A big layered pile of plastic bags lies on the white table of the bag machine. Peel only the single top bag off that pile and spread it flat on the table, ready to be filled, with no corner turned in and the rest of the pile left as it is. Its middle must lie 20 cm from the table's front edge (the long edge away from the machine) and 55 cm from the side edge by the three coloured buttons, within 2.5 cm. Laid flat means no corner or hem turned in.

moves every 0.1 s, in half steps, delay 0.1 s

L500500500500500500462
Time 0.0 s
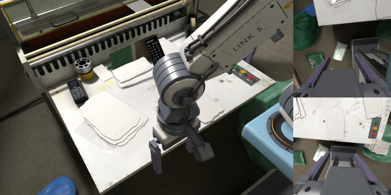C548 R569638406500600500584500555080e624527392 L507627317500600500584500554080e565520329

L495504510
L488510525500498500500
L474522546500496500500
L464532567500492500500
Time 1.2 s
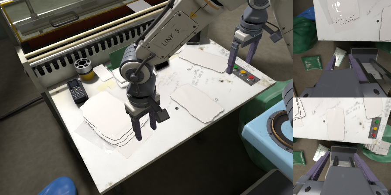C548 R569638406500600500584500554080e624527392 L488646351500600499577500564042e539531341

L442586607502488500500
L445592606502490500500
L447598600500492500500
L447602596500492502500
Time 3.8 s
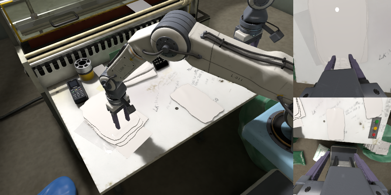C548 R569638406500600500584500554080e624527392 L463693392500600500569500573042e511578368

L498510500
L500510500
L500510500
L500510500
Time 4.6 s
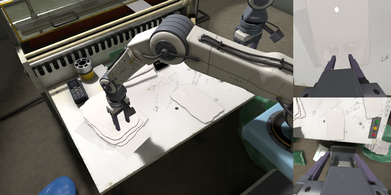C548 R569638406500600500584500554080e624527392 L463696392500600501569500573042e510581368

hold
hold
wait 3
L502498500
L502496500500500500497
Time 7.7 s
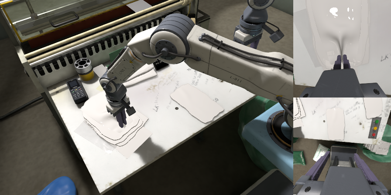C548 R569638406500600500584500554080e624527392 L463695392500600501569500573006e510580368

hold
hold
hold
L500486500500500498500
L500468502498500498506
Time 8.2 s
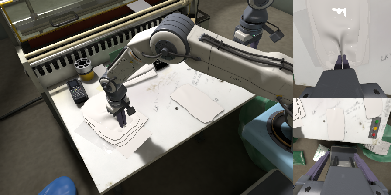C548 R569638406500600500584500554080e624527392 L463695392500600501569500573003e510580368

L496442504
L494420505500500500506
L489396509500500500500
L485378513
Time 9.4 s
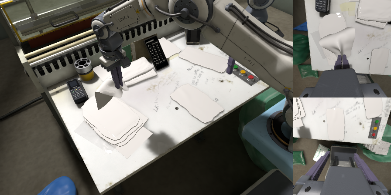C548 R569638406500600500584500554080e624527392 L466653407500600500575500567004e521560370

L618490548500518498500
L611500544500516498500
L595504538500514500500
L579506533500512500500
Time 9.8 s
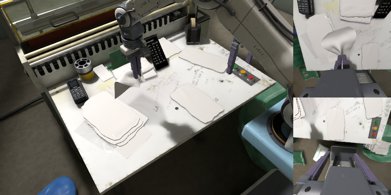C548 R569638406500600500584500554080e623527392 L483651415500600500581500559004e531551374

L560506527500510500500
L542504520
L527502512
hold
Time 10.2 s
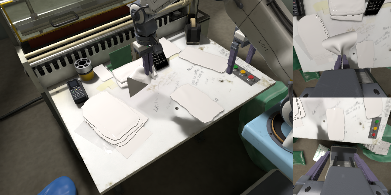C548 R569638406500600500584500554080e624527392 L493652420500600500583500555004e536548377

L506500503500502500500
hold
hold
hold
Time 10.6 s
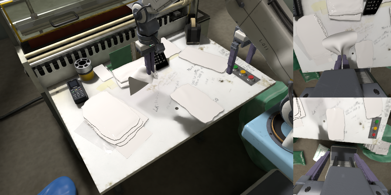C548 R569638406500600500584500554080e624527392 L494652420500600500584500554004e537548377

L503516494
L507534489
L514560481
L518578473
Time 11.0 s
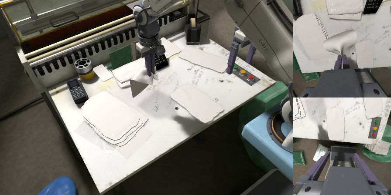C548 R569638406500600500584500554080e624527392 L494656419500600500584500554004e536549377

L525596462
L530608452
L537610439
L540606429
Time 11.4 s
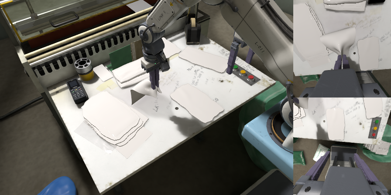C548 R569638406500600500584500554080e624527392 L499671413500600500584500554004e533553379

L543594421
L541584421
L540576431
L539570447
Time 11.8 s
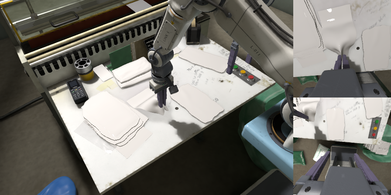C548 R569638406500600500584500554080e624527392 L505685402500600500584500554004e530556379

L535564471
L529560490
L522552506
L517544514
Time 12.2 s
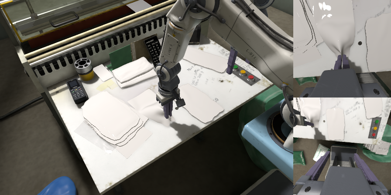C548 R569638406500600500584500554080e624527392 L510695398500600500584500554004e528562382

L513532517
L509524515
L505514510
hold
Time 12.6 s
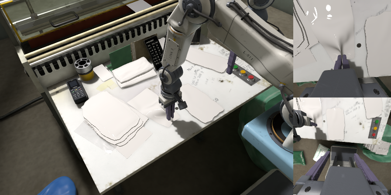C548 R569638406500600500584500554080e624527392 L511699400500600500584500554004e528565384

hold
hold
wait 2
L500500500500500500519
hold
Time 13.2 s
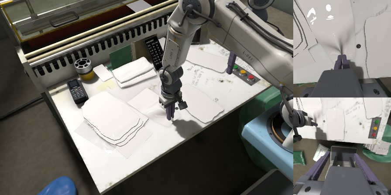C548 R569638406500600500584500554080e624527392 L511700401500600500584500554006e528566385

hold
hold
L500502500
L500508500
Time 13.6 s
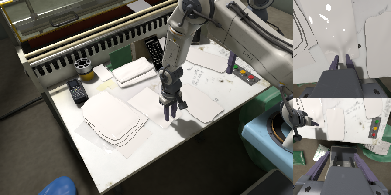C548 R569638406500600500584500554080e624527392 L511700401500600500584500554023e528566385

L500512500
L500514500
L500514500
L500516500
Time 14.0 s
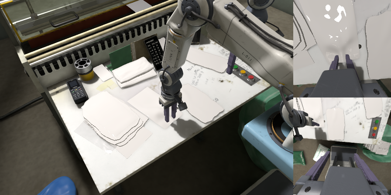C548 R569638406500600500584500554080e624527392 L511701401500600500584500554023e528568385

L500500500
hold
hold
hold
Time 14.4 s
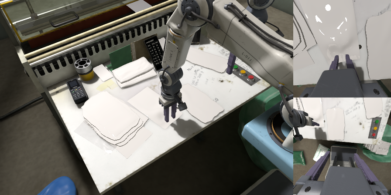C548 R569638406500600500584500554080e623527392 L511701401500600500584500554023e527568385

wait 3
L500504500500500500540
L500504500500500500540
L500504500500500500534
hold
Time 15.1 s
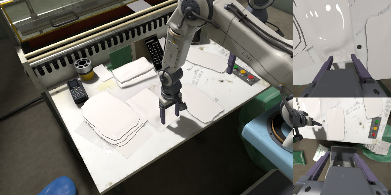C548 R569638406500600500584500554080e624527392 L511701401500600500584500554063e527568385

hold
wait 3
L508502503
L516502505
L521502510
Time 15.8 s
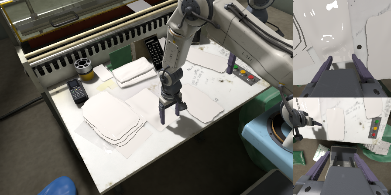C548 R569638406500600500584500554080e624527392 L512701401500600500584500554065e528568386

L523502510
hold
hold
hold
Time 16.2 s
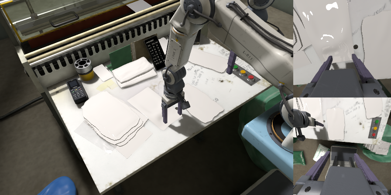C548 R569638406500600500584500554080e624527392 L514701403500600500584500554065e529568387

hold
hold
L502490500
L502476500
L500452498
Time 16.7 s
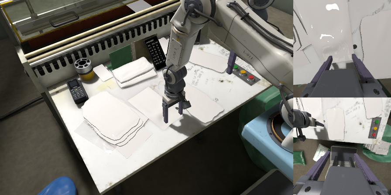C548 R569638406500600500584500554080e624527392 L515701403500600500584500554065e530567387

L499428494
L492406481
L487392467
L480386448
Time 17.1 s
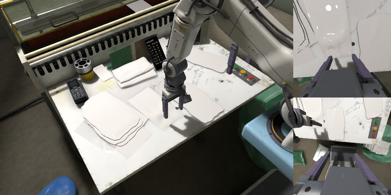C548 R569638406500600500584500554080e624527392 L514690401500600500584500554065e532560384

L476388432
L469396417
L466406409
L468422409
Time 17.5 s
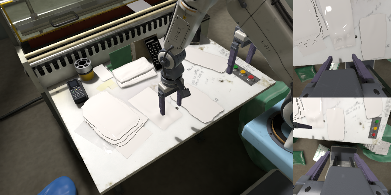C548 R569638406500600500584500554080e624527392 L511673391500600500584500554065e535545372

L471436417
L476452434
L480464448
L487478467
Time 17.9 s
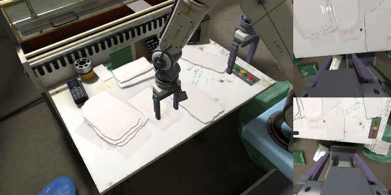C548 R569638406500600500584500554080e624527392 L506664379500600500584500554065e538537360

hold
hold
hold
hold
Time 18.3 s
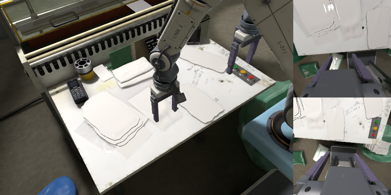C548 R569638406500600500584500554080e624527392 L505662376500600500584500554065e538535357

hold
hold
hold
hold
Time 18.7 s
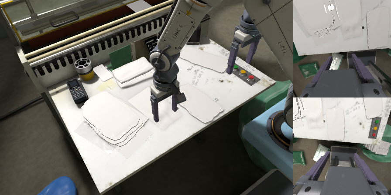C548 R569638406500600500584500554080e624527392 L505662376500600500584500554065e538535357

hold
hold
hold
hold
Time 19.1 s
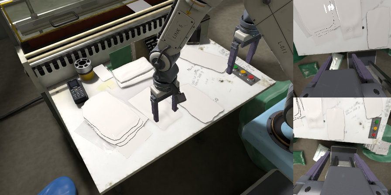C548 R569638406500600500584500554080e624527392 L505662376500600500584500554065e538535357

done
